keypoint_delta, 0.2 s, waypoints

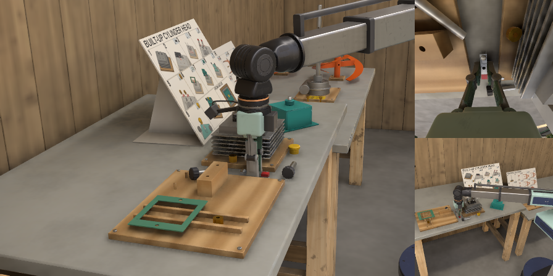R 81 441 1095, 0 100 0, 36 0 93, 12. Base. Camera 446, -1 32 95, 100 4 0

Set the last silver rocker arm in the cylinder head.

R500498500504500511496500489 B500500500
